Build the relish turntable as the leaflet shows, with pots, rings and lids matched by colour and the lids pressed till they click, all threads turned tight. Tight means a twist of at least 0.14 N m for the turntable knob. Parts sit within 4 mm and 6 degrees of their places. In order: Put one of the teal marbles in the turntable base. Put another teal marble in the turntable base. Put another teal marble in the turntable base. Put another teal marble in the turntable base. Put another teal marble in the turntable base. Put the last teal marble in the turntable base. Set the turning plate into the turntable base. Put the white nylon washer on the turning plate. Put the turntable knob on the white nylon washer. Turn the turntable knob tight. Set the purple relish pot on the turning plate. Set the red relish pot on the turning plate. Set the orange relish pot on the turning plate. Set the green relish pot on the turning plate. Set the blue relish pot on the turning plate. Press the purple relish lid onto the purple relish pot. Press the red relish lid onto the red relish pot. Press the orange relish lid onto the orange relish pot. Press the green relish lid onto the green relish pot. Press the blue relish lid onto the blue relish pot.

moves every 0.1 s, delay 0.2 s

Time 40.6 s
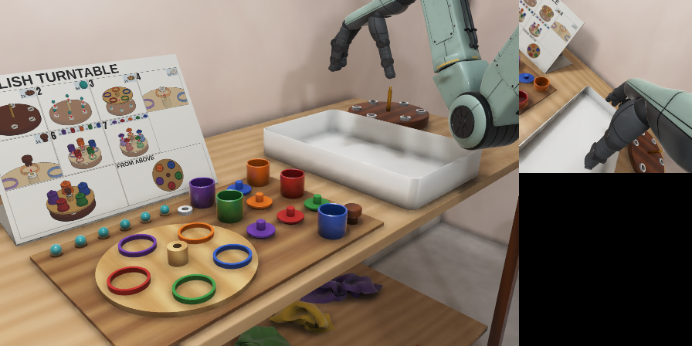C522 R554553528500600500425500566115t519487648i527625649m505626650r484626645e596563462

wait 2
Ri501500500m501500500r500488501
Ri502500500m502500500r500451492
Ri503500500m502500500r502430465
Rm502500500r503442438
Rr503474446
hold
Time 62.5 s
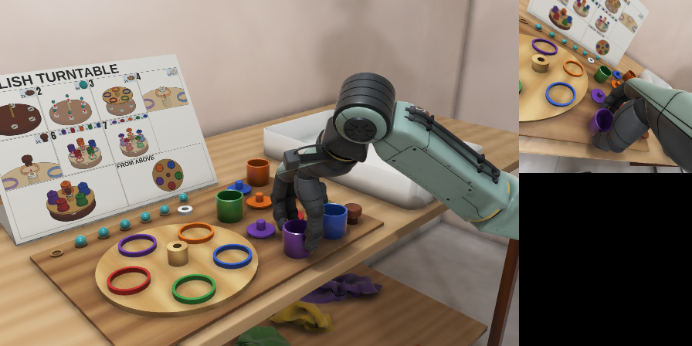C522 R513599430500600500459500591054t519519649i531593650m508593650r487550573e604584411

Rr500499505
hold
R500499500
R500494500r500500501
R499487501500499500500t501502500i500497500m500498500
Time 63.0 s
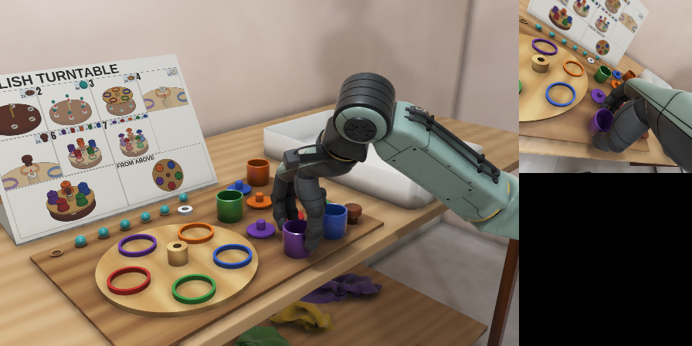C522 R513599430500600500459500591054t519519649i531593650m508593650r487549579e604584411

R495479505500498500500t501505500i500494500m500495500
R488474510500495500500t500509500i500491500m500491500
R477483521500490500500t500511500i500490500m500490500
R467495530500486500500t500510500m500495500
R462500534500485500500t500503500i500494500m500495500
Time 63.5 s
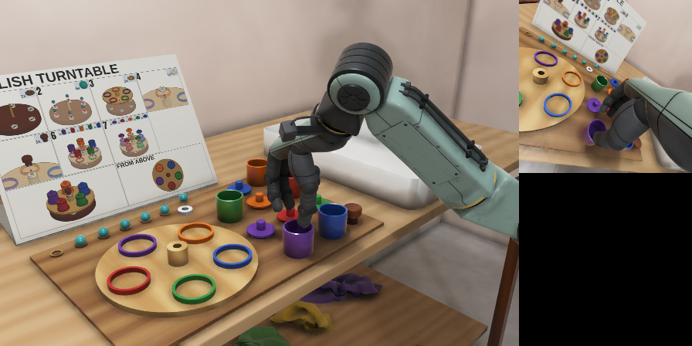C522 R507589435500600500451500587037t519528649i531584650m508584650r487549580e595583412

R462500535500484500500t500503500m500496500
R462500535501484501500t500502499i500497499m500498499r500500499
R462500535501484501500t500501500i500499500m500499500r500499500
R463500534500484501500t500501500i500499500m500499500r500499500
R462500534500484502500t500505499i500497499m500497499r500500499
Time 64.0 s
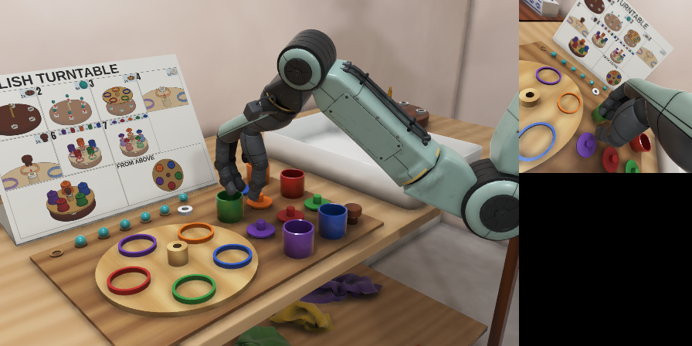C522 R486589453502600500427501569025t520534648i531577650m508579649r487548579e580579420

R462502534500484502500t500501500i500500499m501500500r500501500
R463504534500484502500i500501500m501500500
R466508531501486501500r500500501
R471512526501488501500
R480512518500492502500
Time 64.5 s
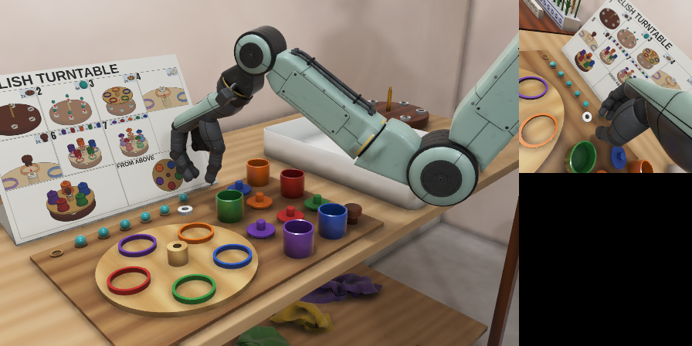C522 R465591472502600500410502544023t519535648i531577650m509578649r487549580e565571432

R489508510500496502500
R495505504
R498502501500499501500
hold
hold
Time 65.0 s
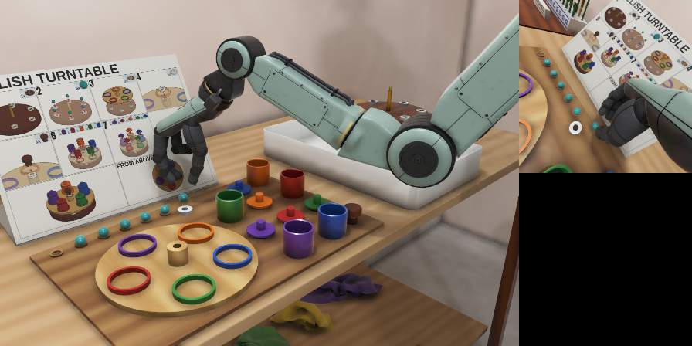C522 R459595477501600500407501536024t519535649i531577650m509578649r487548580e561568436

hold
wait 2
R500504501
R501508501
R501514500
R500517500
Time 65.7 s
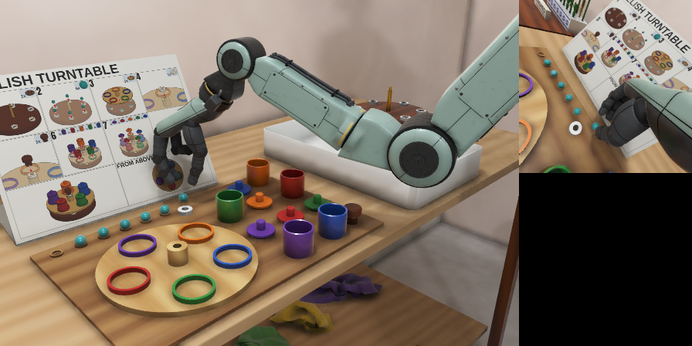C522 R459596478500600500407500536024t519535649i531577650m509578649r487548580e562568436

R500516500
R500512500
R500509500
R500506500
R500503500
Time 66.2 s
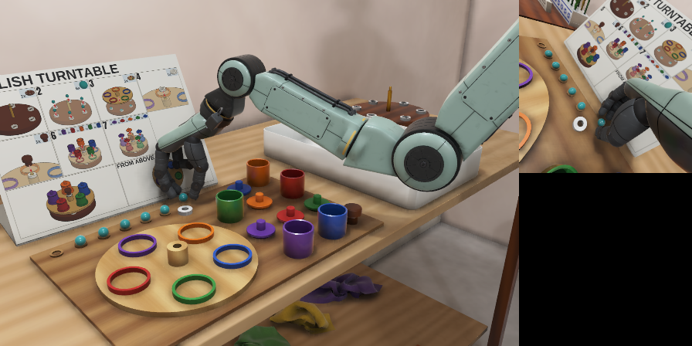C522 R459603478500600500407500536024t519535649i531577650m509578649r487548580e564569435

hold
hold
Rt500503500i500497500m500497500
Rt500505500i500495500m500496500
Ri500495500m500496500
Rt500505500i500495500m500496500
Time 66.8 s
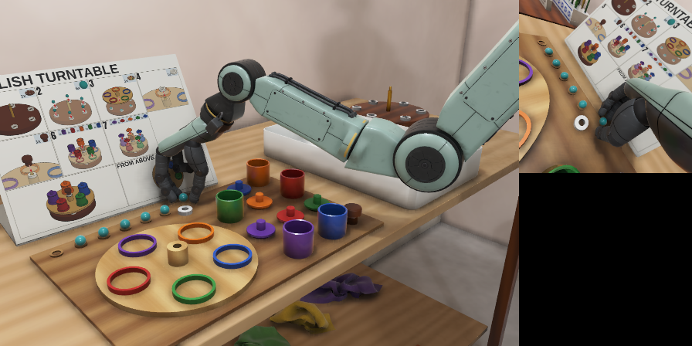C522 R459605478500600500407500536020t519536649i531575650m509575650r487548580e564569435

Rt500505500i500495500m500496500
Rt500505500i500495500m500495500
Rt500506500i500495500m500495500
Rt500504499i500499500m499500500
Rt501507498i499498499m499499499r500500498
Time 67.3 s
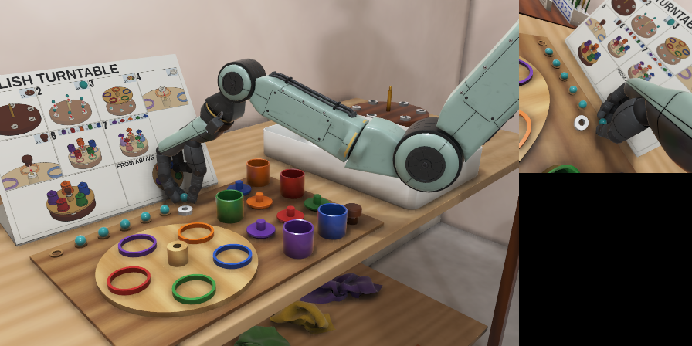C522 R459605478500600500407500536011t519539650i531568650m509570650r487548580e564569435

Rt501509497r500500496
R500500500t501510497i499496498m500496498
R500497500t500508498i499495499r500500496
R500492500r500500497
R500486500m500496499r500500497
